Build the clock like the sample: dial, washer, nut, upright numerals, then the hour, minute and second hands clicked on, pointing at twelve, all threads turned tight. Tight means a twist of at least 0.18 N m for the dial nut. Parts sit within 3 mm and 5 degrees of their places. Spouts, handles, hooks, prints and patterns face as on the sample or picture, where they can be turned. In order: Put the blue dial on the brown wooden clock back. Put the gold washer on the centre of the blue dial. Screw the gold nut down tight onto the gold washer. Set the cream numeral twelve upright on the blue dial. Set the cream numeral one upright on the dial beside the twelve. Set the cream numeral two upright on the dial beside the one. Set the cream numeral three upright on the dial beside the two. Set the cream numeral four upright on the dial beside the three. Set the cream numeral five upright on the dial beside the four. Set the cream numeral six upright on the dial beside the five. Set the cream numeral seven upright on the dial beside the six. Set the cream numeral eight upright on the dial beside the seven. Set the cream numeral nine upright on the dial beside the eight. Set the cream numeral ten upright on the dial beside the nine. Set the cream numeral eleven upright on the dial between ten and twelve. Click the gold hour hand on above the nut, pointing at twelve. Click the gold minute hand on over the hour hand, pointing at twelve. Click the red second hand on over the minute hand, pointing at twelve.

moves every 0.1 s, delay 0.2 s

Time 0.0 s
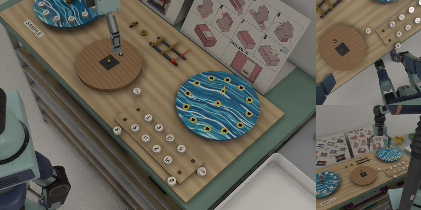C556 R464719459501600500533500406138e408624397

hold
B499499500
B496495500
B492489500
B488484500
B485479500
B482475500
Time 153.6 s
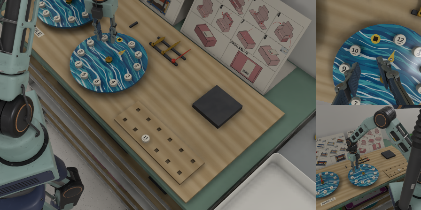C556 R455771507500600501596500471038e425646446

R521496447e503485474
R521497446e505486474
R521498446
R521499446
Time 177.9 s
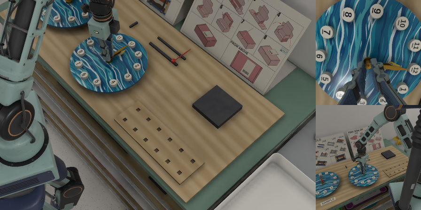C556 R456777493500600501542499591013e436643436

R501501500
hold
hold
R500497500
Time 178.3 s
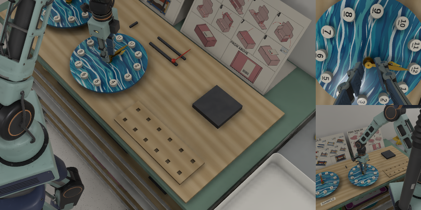C556 R456777492500600500542500591030e436643437

R500489500
R506483501
R517481502
R532483503
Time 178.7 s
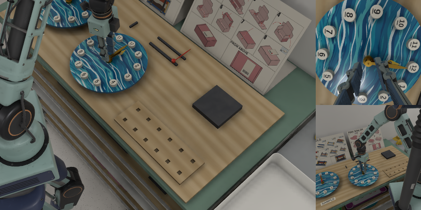C556 R457774492500600500542500591030e436642435

R545488503
R555493504
R558499504
R557503504500501500500
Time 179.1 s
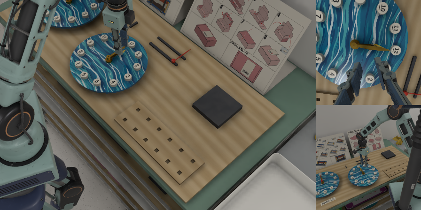C556 R472767493500600500542500591030e440642433

R557506504
R556511504
R555518504
R544523503e523532510
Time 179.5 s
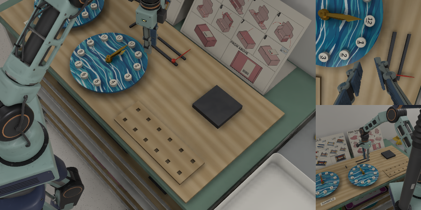C556 R497768495500600499542501591030e453651434

R530527502501501499500e516527509
R515524502
R505519501501500499500
R501512501
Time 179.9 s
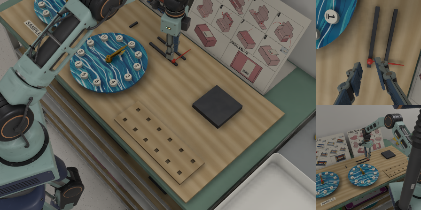C556 R514778496499600499543501590030e464665438

hold
hold
hold
hold
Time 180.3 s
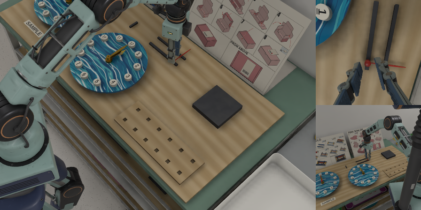C556 R515783496500600500543500590030e465669439

R499505499500500500494
R499510499
R500511499
R500509500
hold
